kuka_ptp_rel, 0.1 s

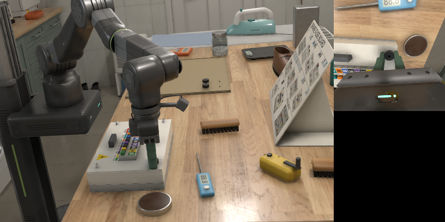R joints 50 68 32 0 80 -58, 480 -597 935, 0 0 -100, 15 -99 0, 24. Torso joints 481. Base. Camera 652 -1546 1460, -12 92 -38, 99 9 -10

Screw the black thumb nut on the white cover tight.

PTP_REL {A1 0.04, A2 -0.03, A3 0.07, A4 0.02, A5 -0.05, A6 11.01}
GRIP(18.6)
